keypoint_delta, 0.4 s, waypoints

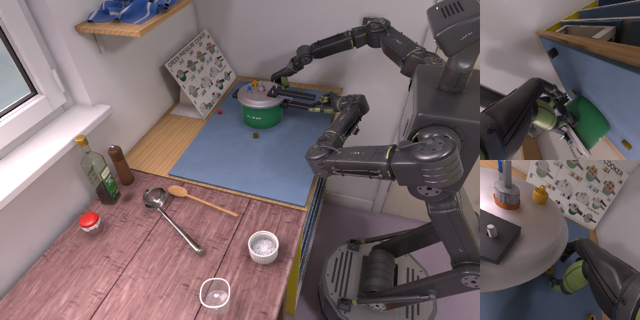R 122 804 1345, -7 99 -12, -84 0 55, 42, tips 15 18 124, 23 75 125, 7 76 125, -10 40 66, -21 39 59. L 247 762 1142, -89 30 34, -42 -27 -87, 24, tips 15 -27 124, 24 -64 125, 6 -67 125, -10 -43 56, -22 -42 51. Base. Camera 877, -5 67 74, 100 7 0

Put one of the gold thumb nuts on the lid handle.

R493504496500500500500500501t500500500i500500500m500500500r500500500l499500499 L501499500506505513493497486t499491498i499501500m500508497r500500500l500500500 B500500500
